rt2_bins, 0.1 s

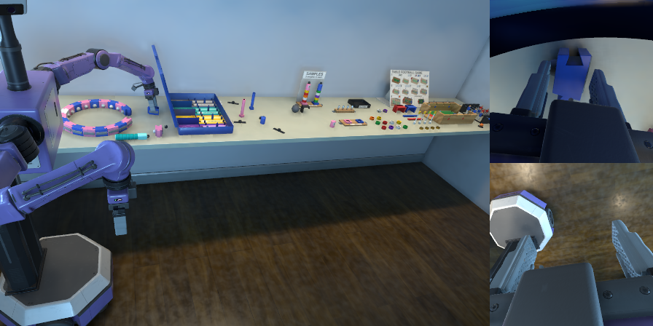R 350 -482 250, 0 0 -100, 0 -100 0, 94. L 537 649 46, 19 -5 -98, -28 -96 0, 49. Base. Camera 387 -1194 937, 33 76 -56, 94 -31 14

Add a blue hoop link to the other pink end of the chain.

0 128 128 128 128 128 128 0 128 128 128 128 128 128 229 128 128 128
